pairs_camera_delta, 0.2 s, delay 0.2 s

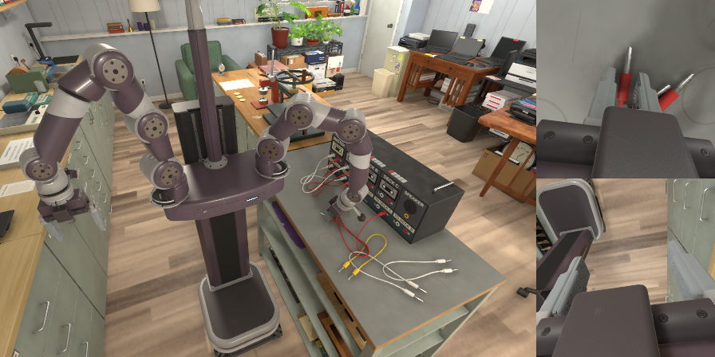R -521 143 770, 0 79 62, -92 24 -30, 94. L 264 165 1204, -29 52 81, 73 -43 54, 24. Base. Camera 889, 0 -79 -62

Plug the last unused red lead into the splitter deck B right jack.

R: position x=-1 y=+0 z=+1 | L: position x=+2 y=+5 z=+1 rotation rx=-0.1 ry=+0.1 rz=-0.2 grip=-1 | base forward=+0 left=+0 turn_left=+0.0
